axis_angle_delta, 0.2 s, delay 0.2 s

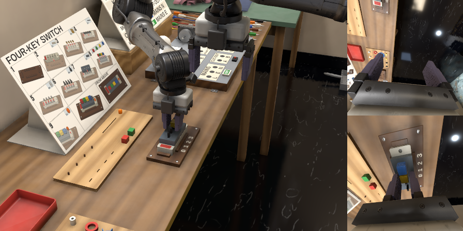R 309 -201 871, 0 0 -100, 0 100 0, 22. L 477 -39 1141, 0 0 -100, 0 100 0, 94. Base. Camera 1263 150 1528, -80 -29 -53, -35 94 0

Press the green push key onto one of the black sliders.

right position: 0.1 -0.3 1.1; rotation: -0.67 0.38 -0.64 0.1
left position: 0.0 0.0 0.0
base: 0.0 0.0 0.0
